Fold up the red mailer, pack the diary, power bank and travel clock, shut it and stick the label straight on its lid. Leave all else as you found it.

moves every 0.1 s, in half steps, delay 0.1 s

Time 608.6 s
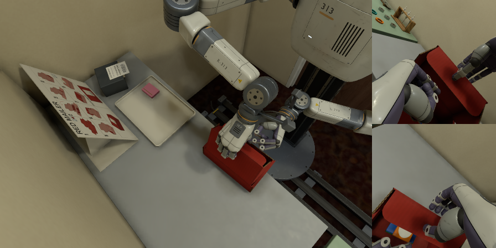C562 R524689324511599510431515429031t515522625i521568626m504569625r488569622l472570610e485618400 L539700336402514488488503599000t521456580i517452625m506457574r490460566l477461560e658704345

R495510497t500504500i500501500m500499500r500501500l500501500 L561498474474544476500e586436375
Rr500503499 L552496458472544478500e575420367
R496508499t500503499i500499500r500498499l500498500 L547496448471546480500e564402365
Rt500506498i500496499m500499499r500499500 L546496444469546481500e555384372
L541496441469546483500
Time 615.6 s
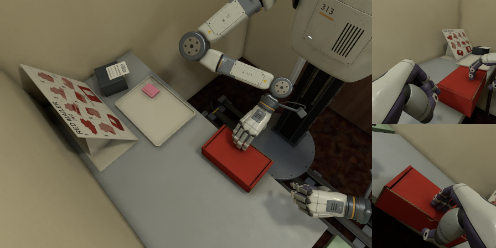C562 R538715340479595478435469430049t515514625i521579625m504577625r487580622l472582609e493664410 L565700296453569555587544520000t521456580i517452625m506457574r490460566l477461560e685675303

R500482500m500502500
R500466500
R500454500m500502500e491480491
R500466500e493482493
hold
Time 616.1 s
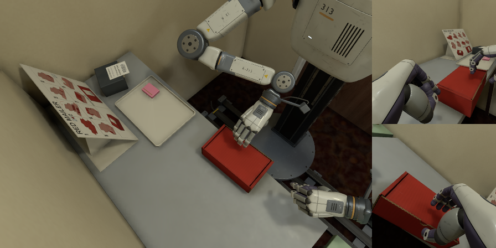C562 R538707340479595478435469431050t515514625i521579625m504579625r488580622l472582609e492662409 L565700296453569555587544520000t521456580i517452625m506457574r490460566l477461560e685675303

hold
hold
hold
Rt499497500i499504501m500496498r500499500
Rt500489501i498513501m501480488r500485494l501493500
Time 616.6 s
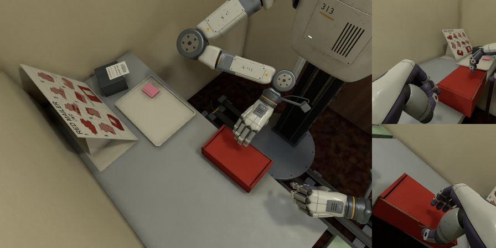C562 R538707340479595478435469431050t515514625i521579625m504579625r487580622l472582609e492661409 L565700296453569555587544520000t521456580i517452625m506457574r490460566l477461560e684675303

Rt500480500i496520500m501468469r501466477l505472493
Rt500478498i495518498m502472461r502465458l507458472
Ri496512497m501486469r504481457l505469458
Ri498506498r502494474l502489464
Rt500497499m500498493r500499491l501500480
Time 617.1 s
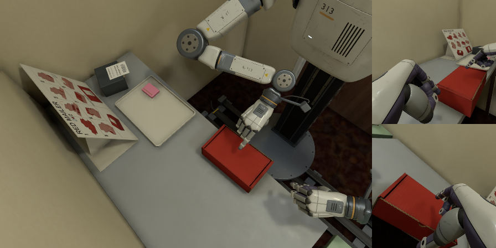C562 R538707340479595478435469431069t515490623i515604624m506543581r490541574l479538573e492661409 L565700296453569555587544520000t521456580i517452625m506457574r490460566l477461560e684675303

Rm500500495r500499494
R494500503498500500500t500510502i500495502m500501496l501500497
R466498526493502507500t500517502i500489502
R433494553486502514500t500516501i500489501e465474576
R417494565482502517500t500510500i500488500e460464597
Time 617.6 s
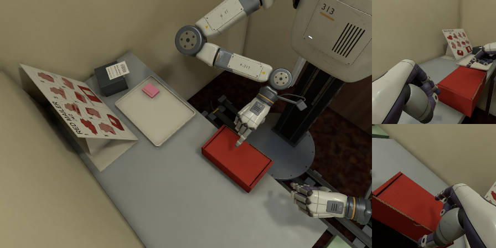C562 R533707344475594475436465432054t515501625i515597626m506543574r490540566l479539560e490660413 L566700296453569555587544520000t521456580i517452625m506457574r490460566l477461560e684675303

R415494566482502517500t500510500i500490500e468460604
R417494565482502517500t500513500i500489500e478460609
R419494563482502517500t500512500i500489500
R419496563482504517500t500509500i500489500e503474625
R419496563483504519500t500509500i500488500
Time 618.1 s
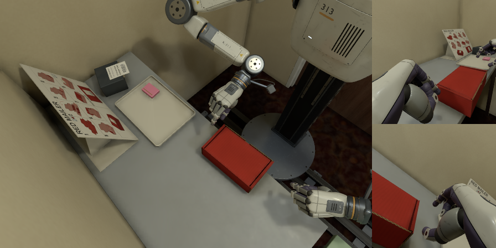C562 R510704361461583460442444441028t515518625i515579626m506543574r490540566l479539560e483650441 L565700296453569555587544520000t521456580i517452625m506457574r490460566l477461560e685675303

R417496565483502519500t500501500i500494500e522470618
R417496563482502517500t500505499i500493499m500500499r500501499l500500499e529470609
R417494563482504517500m500501500r500501500e528468591
R417494563482502517500t500506499i500493499r500500499e525464571
R416496562482502517500t500502500i499498500m500500501r500500501
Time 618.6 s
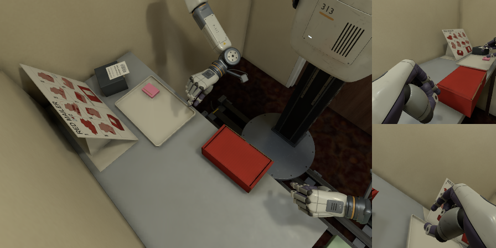C562 R487702378447568450451427453015t515526624i515567625m506544574r490540566l479539559e489642471 L565700296453569555587544520000t521456580i517452625m506457574r490460566l477461560e684675303

R417496563483504519500t500505499i500496499m500500499r499500500
R417496563483504519500t500498500i500502500m500500501
R419498563484504517500t501505499i501494499m500500499r500500499
R428502568490508516500t501511497i501488497m500500497r500500497l500500497
R436508573495512517500t501517495i502484495l501500497
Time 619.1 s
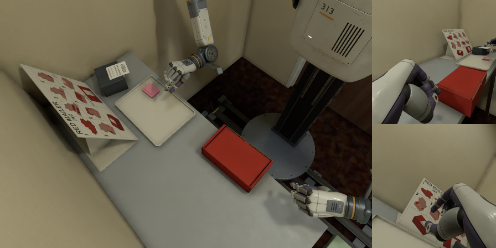C562 R466701394437552442462414465010t515529623i516564624m506544574r490540566l479539559e494636483 L565700296453569555587544520000t521456580i517452625m506457574r490460566l477461560e684675303

R441512576497514517500t499494502i499507502m500500502r500500501l500500501
R441512576497514517500m500500502l500500502
R441512576498514516500m500500502
R441514576498516516500m500500501r500500501l500500501
R441514576498516516500
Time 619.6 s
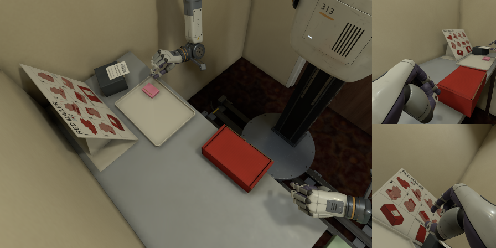C562 R447703417422538450473408472011t515528624i515565625m506544574r490540566l479539559e496636485 L565700296453569555587544520000t521456580i517452625m506457574r490460566l477461560e684675303

R438514572497516519500
R433522567497516517500
R428530556498514516500
R422538546498514516500
R425542536498516514500
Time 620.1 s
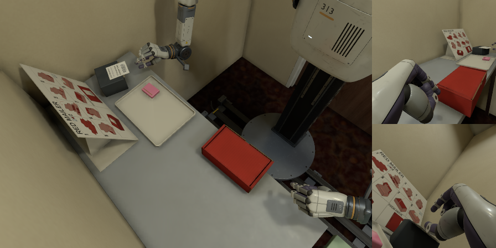C562 R429709435411523460486404477012t515528625i515566625m506544574r490540566l478539559e495645480 L565700296453569555587544520000t521456580i517452625m506457574r490460566l477461560e684675303

R454528519499512508500
R485512506
R500502500500502500500
R502500500
R496500499
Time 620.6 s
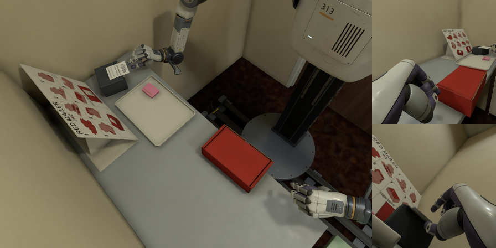C562 R421713439408517465490403479012t515528625i515566625m506544574r490540566l478539559e495655473 L565700296453569555587544520000t521456580i517452625m506457574r490460566l477461560e684675303

R481502493
R467502485
R467502483e502522488
R474502488500502500500e510522498
R487502496e509514503
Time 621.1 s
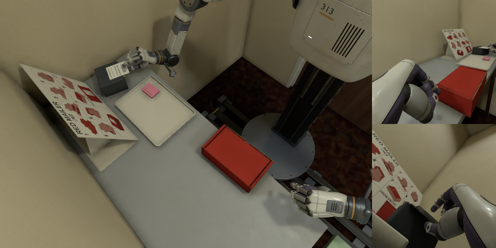C562 R415714436408517465490403479012t515528625i515566625m506544574r490540566l478539559e495657470 L565700296453569555587544520000t521456580i517452625m506457574r490460566l477461560e684675303

hold
hold
Rt500507500i500495500
hold
Rt500506500i500495500
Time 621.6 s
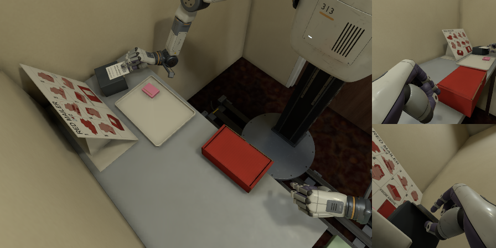C562 R414714436408517466490403479008t515531625i515563626m506544574r490540566l478539559e496659470 L565700296453569555587544520000t521456580i517452625m506457574r490460566l477461560e684675303

Rt500505500i500495500
Rt500505500i501495500
Rt500505500i501494500
Rt500505500i501494500
Rt500505500i500494500
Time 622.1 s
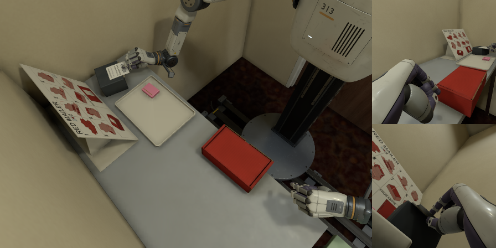C562 R414714436408517466490403479000t515539625i516556626m506544574r490540566l478539559e496659470 L565700296453569555587544520000t521456580i517452625m506457574r490460566l477461560e684675303

Rt501507498i501494498m500500499
Rt502515494i503486494m500500497r500500497l501500498
Rt503523489i504479489
Rt502524489m500500497r500500497l501501497
Rm500500497r500500497
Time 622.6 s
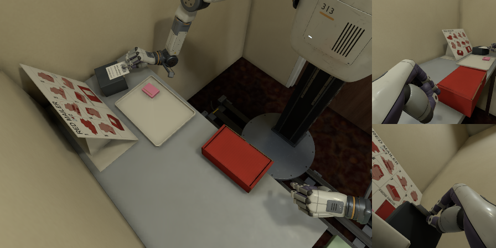C562 R414713436408517466490403479000t516541625i517552626m506544572r490540564l479539558e496659470 L565700296453569555587544520000t521456580i517452625m506457574r490460566l477461560e684675303

Rt502520491m500500497r500500497l501500498
R510502502i504478489m500500497r500500497l500500498
R519502507m500500497r500500497l500500498
R528502510m500500497l500500498
R537494515500498500500m500500497r500501498l500501498
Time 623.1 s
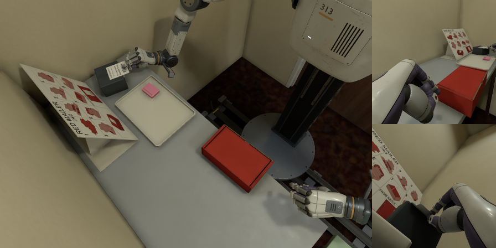C562 R414714436408517466490403479000t515543624i516554625m506544567r490540560l479540554e496659471 L565700296453569555588544520000t521456580i517452625m506457574r490460566l477461560e684675303

R538460522500496500500t501517492m500500497r500501498l500501498
R542430524500494498500
R555432500499492496500i505477489m500501498r500501499l500501499
R572450467499490496500
R578470441498490498500
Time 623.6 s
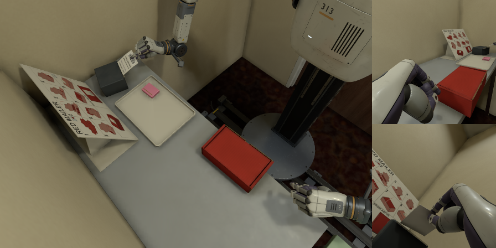C562 R428702438410519461488403479000t515545623i516554625m506545563r490541557l478541551e497645483 L565700296453569555587544520000t521456580i517452625m506457574r490460566l477461560e684675303

R578484429498492498500r499501499
R575494426497492496500
R574496428499492496500 L496500501498502498500
R578496427499490496500e492508487 L481500509488508500500
R579494425498490498500t501513495i504480491r500501499 L464500518476514500500
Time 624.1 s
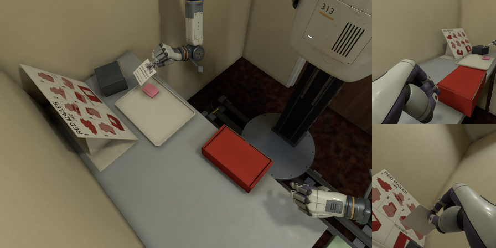C562 R447698421413521456487403480000t515545623i516554625m506545563r490542556l478542551e499641486 L565700296453569555588544520000t521456580i517452625m506457574r490460566l477461560e684675303

R575494426498492498500t501511496i504482492 L455500521470516501500
R574496426499492496500t501509497i503484494 L452500520470516501500
R576496428499490496500t500508497i502487495 L455502521470518501500
R576496430499490496500t500506498i502489496 L457500523469518499500
R576494428497492496500 L455500523469516499500e449514484
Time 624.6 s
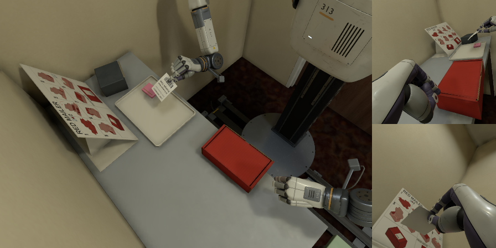C562 R470697399418524448485403479000t515543624i516553625m506545563r490543556l478542551e497647481 L553701301461583540589546492000t521456580i517452625m506457574r490460566l477461560e673676296

R576494428497492496500 L455500523470516501500
R578496427499490496500e493542453 L455502523470518501500
R576496428500490498500t500508497i502488495 L455502523472518500500
R574496426498492498500 L457502523476514500500
R573498424497492496500 L457502523480510501500
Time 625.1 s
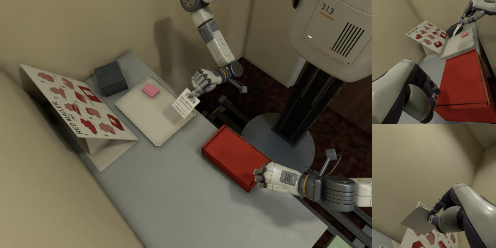C562 R491696379422525442484404479000t515543624i516553625m506545563r490543556l478542551e495658470 L541701307466592522585540466000t521456580i517452625m506457574r490460566l477461560e659679292

R573500422499490496500t500507498i502490496e506552434 L457502521488506500500
R569502421499490496500e507550428 L460504518
R566504419499492496500e515550425 L475504510
R568506417499492496500e521550424
R568504417499492496500e525546423 L500500500
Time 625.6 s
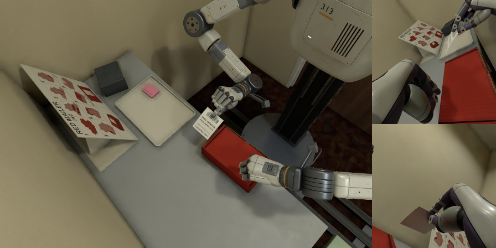C562 R510696357428527437482404479000t515543624i517554625m506545563r490543556l478542551e498673452 L532702311467593516584536460000t521456580i517452625m506457574r490460566l477461560e647682292

R566504419499492496500e529544425
R566506419499490496500i502488495e533540424
R561506426499492496500t500508497i502487495e534532430
R539502453500494498500t501510496i502486494 L500498500
R514500484t500507497i501488495
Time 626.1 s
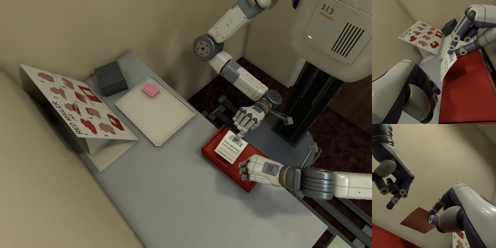C562 R528697336433529431480404479000t515543624i517554625m506545563r490543556l478542551e506685431 L532702311467593516584537460000t521456580i517452625m506457574r490460566l477461560e647682292

Rt500506498i501489496
hold
hold
hold
R502514502495504497500t501506498i502491496
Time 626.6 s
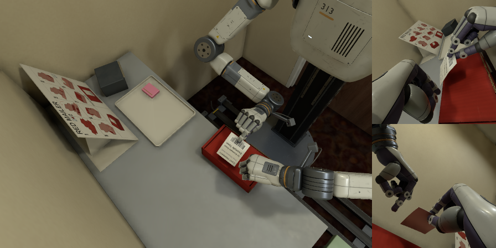C562 R528697335434529431480404479000t515543624i516553625m506545563r490543556l478542551e507685429 L532702311467593516584537460000t521456580i517452625m506457574r490460566l477461560e647682292

R503528504493508493500t501505499i502492497
R503532504493510491500t500504498i501493497r500500501
R503526504493508491500t500504499m500500501e531524503 L498502502
R503520504495504495500e526522510 L488508512
R503516504500502498500t500504499i501494498m500500502r500500501l501499501e518514511 L477512522
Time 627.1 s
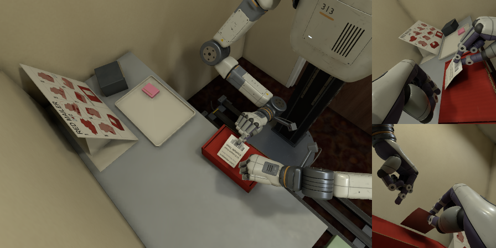C562 R529703336432529433473405485000t515542624i516553625m506545563r490543556l478542551e513690429 L532702311467593516584537460000t521456580i517452625m506457574r490460566l477461560e647682292

R503514504505502493500 L472514527
R503512504510500488500r500500501 L472516529
R505512503512500488500t501504499l500500501 L472516529
R503510504513500490500m500499501 L474514526
R503510504513500490500r500500501 L472516529
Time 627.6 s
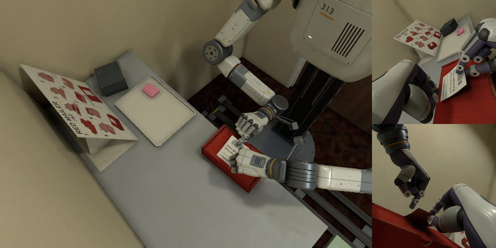C562 R530708337433539436466408480000t515542624i516553625m506545565r490542558l478541553e515692432 L524707319467593516584537460000t521456580i517452625m506457574r490460566l477461560e640686295

R503508504511500490500 L474516526
R502506502507500493500 L483522519
L493528509
L497532505
L499526504
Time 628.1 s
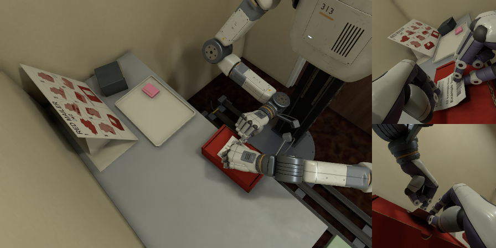C562 R530710337436547439460412474000t515542624i516553625m506544565r490542559l478541553e515692433 L519713324467593516584537460000t521456580i517452625m506457574r490460566l477461560e635689300

L501504506500500500500
L505490509
L515482516
L521486521e518498497
L519502517
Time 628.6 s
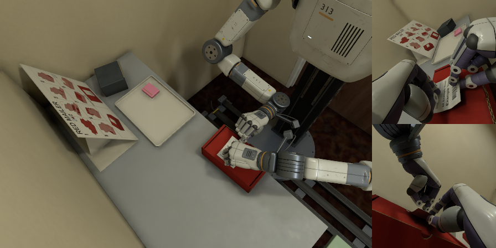C562 R530710337436547439460412474000t515542624i516553625m506544565r490542559l478541553e515692433 L521711327467593516584537460000t521456580i518452624m506457574r490460566l477461560e636690301

L507516507
L500524500
L498524500i500502499
Rt501507497 L502530500
Rt501510497i501494498m500501499r500500499l500500499 L502536500
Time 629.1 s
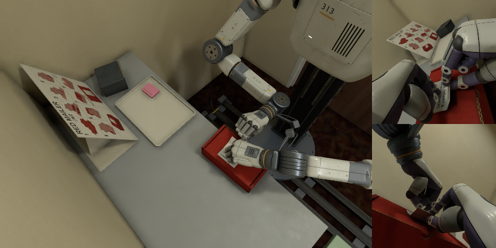C562 R530710337436547439460412474000t515539625i517552625m506544565r490542559l478541553e515692433 L522713328465592516583538460000t521456580i517453624m506457574r490460566l477461560e638691301

Rt501513496i501494498r500500498 L502538498i500500501
R500496500t502515495i501494498m500501498l500501499
Rt502515494i501492496l500501499 Li500501500
Rt502515494i502491496r500501499 Li500499500
Rt502516494i502490496m500500499
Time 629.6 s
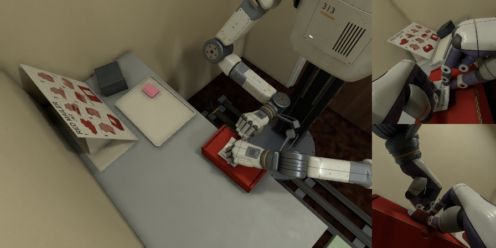C562 R530710337436547439460412473000t515540625i517552625m506545563r490542557l478542552e515692433 L523713328464592517583540460000t521456580i517453624m506457574r490460566l477461560e639691302

hold
Rt502511496i501493497
R498494498t500504499i500497499 Li499500500
R496492499t500499500i500501500m500500501
R495490497t500497500i500503500
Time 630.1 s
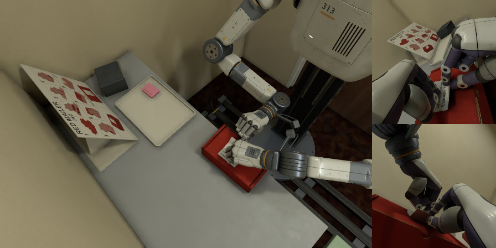C562 R530710337436547439460412474000t515539625i517552625m506545563r490543556l478542551e515692433 L523713328464592517583540460000t521456580i517452624m506457574r490460566l477461560e639691302

R495492497t500496499i499506500
Rt500496499i499507501m500499505r500498503l501498503
R496498499m500500504r500499503l500499503
R496498499t501500499i499503501m500499506r500498506l501498505
Rt501502498i499502500m500500504r500499504l500500503
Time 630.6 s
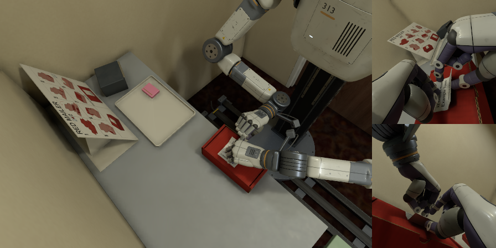C562 R530708337436547439460412474007t514530625i516559625m507545567r490542559l478540554e515692433 L523713328464592517583540460000t521456580i517452624m506457574r490460566l477461560e639691302

R502502502t501503498m500500502r500500504l500500503
R507502507t501505499m500500502r500500502l500500502 Li500501500
R510502511t501506499r500500502
R512502514t501508499m500500502r500500502l501500501 Li500502499
R519500521t501509498m500500502r500500502l501500501 Li500500499
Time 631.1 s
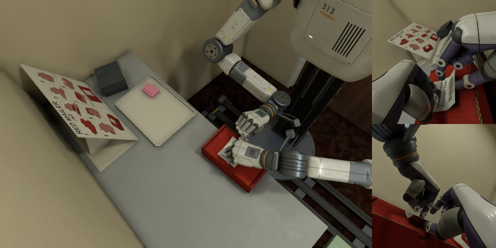C562 R531709338436547439461412474010t515528625i515561625m507544572r490541564l478540558e515692434 L523713328464592517583540460000t521456580i517453624m506457574r490460566l477461560e639691302

R526498526t500509498r500499501e505504509
R524496523t500509497l500499501 Li500498500
Rt499507498 Li500499501
Rt499499501 Li499497502
Rt499496501 Li499499501
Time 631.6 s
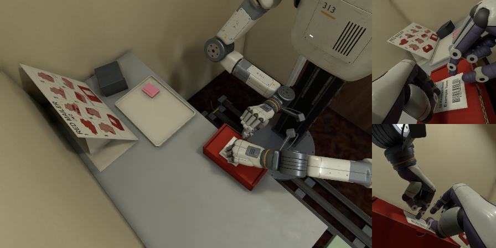C562 R535708343436547439461412474001t516537623i515561625m507544574r490540566l479539560e516693435 L523713329464592517583539460000t521456580i518453624m506457574r490460566l477461560e639691302

Rt500497501 Li500503499
Li501505498
R493504495
R491506493 Li501505498
hold
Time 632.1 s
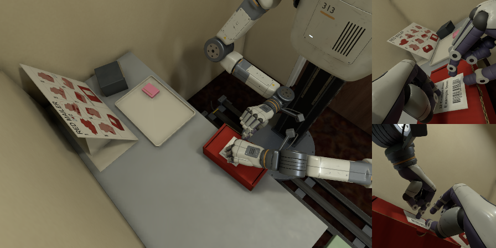C562 R535708343436547439460412474004t515533624i515561625m507544574r490540566l479539560e516693435 L523713329464592517583540460000t521456580i518455623m506457574r490460566l477461560e639691302

hold
R495502497
hold
R494502499 L501536496
R483490523504496497500 L509516505
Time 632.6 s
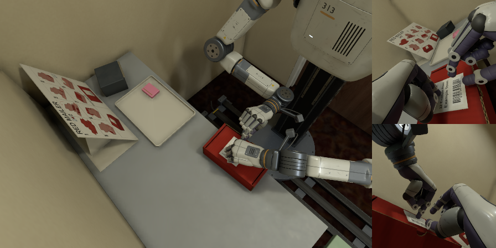C562 R534709343436547439460412474004t515533624i515561625m507544574r490540566l479539560e516693435 L523713329464592517583539460000t521456580i518455623m506457574r490460566l477461560e639691302

R470472553508492497500 L521494517
R456466570510488496500e439442578 L524488527i501506497
R446466569511488494500e436426581 L522490527i500501500
R435472561511490494500e442416584 L515504518i499495502
R427480550510490496500e450410583 L505516507i499494503
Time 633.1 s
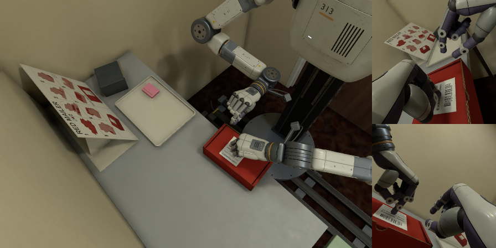C562 R524701357443554438460416463004t515533624i515561625m507544574r490540566l479539560e505681451 L528712334467593516584537460000t521456580i518458622m506457574r490460566l477461560e642692303

R420484545510488496500e458400581 L500522498i499495502
R418484545512488496500 L500522498
R416484547511490494500 L505506503
R420486543509490495500 L510490511
R445490527506492497500 L513484518i500499500
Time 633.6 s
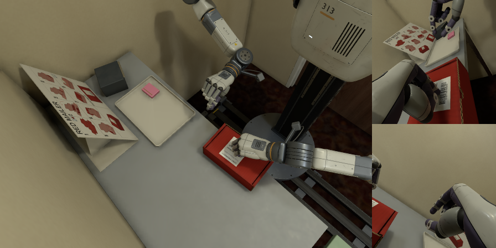C562 R503697370452563439460422451004t515533624i515561625m507544574r490540566l479539560e495654474 L529713335467593516584537460000t521456580i517452625m506457574r490460566l477461560e644692304

R478496512 L517490520e512514524
L514506514e512516528
R502500500 L507516507i500498501
L500522500i500498501
L498524500
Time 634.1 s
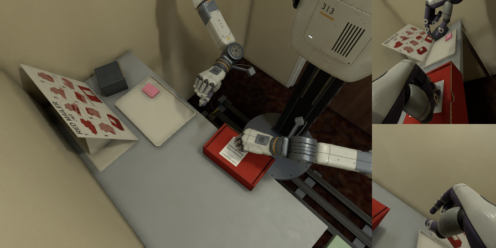C562 R498696373454564438461423449004t515533624i515561625m507544574r490540566l479539560e496646480 L532714338467593516584537460000t521456580i518453624m506457574r490460566l477461560e646695308

L500520500
Li499497501
L500514498
L498506498
L498500498
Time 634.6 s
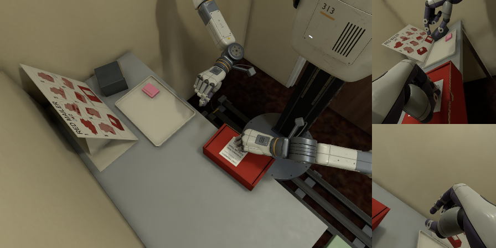C562 R498696373454564438461423449004t515533624i515561625m507544574r490540566l479539560e496646480 L532714338466593516583538460000t521456580i517453624m506457574r490460566l477461560e647695309

L498496498i499498501
L498492500
L500490500
L500494500i500499500
L500498500i500499500
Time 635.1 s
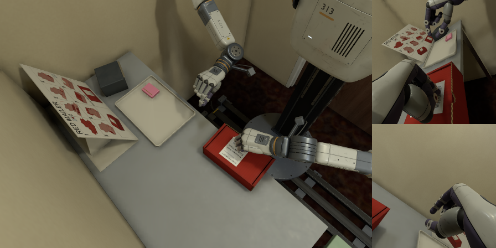C562 R498696373454564438461423449004t515533624i515561625m507544574r490540566l479539560e496646480 L532712338467593516584537460000t521456580i517452624m506457574r490460566l477461560e646695309

hold
Li500498501
Li500498501
hold
R502500500
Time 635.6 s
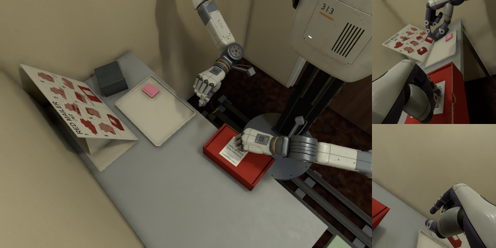C562 R498696373454564438461423449004t515533624i515561625m507544574r490540566l479539560e496646480 L532712338467593516584537460000t521456580i518452625m506457574r490460566l477461560e646695309

R504498501
hold
R502500502
hold
hold
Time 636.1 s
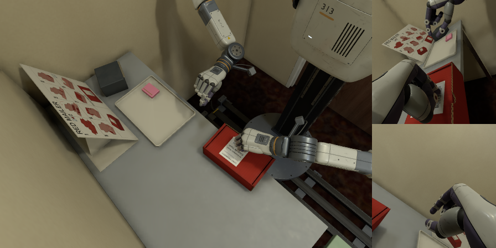C562 R499696373454564438461423449004t515533624i515561625m507544574r490540566l479539560e496646480 L532712338467593516584537460000t521456580i518452625m506457574r490460566l477461560e646695309

L523494515e520512523
L545490527e539516541
L554496532e548516547
L549508527e548512547
L530534514e538508535
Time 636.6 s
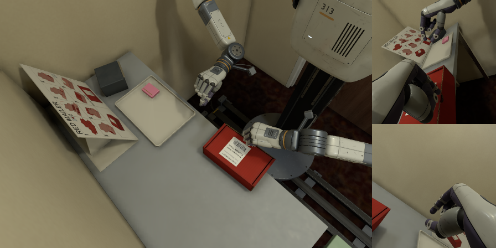C562 R499696373454564438461423449004t515533624i515561625m507544574r490540566l479539560e496646480 L539711343467593516584537460000t521456580i518452625m506457574r490460566l477461560e653698315

L508550497e523500515
L487538480e497498494
L473514468e477498481
L471502468
L478500475
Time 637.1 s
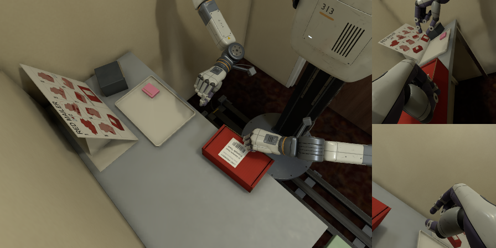C562 R499696373454564438461423449004t515533624i515561625m507544574r490540566l479539560e496646480 L540719340467593516584537460000t521456580i518453624m506457574r490460566l477461560e656698318

L488500486i499499500
hold
hold
Li499498501
L500492500500498500500
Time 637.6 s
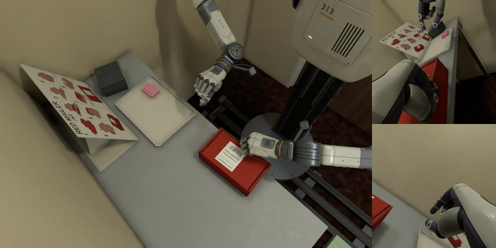C562 R499696373454564438461423449004t515533624i515561625m507544574r490540566l479539560e496646480 L537719338467593516584537460000t521456580i517452624m506457574r490460566l477461560e653698316

L507458505500490502500
L515420508501482504500i500501500e507512533
L535412493500480502500e515520560
L552428472500478502500e524520577
L567452451500478502500e543510570
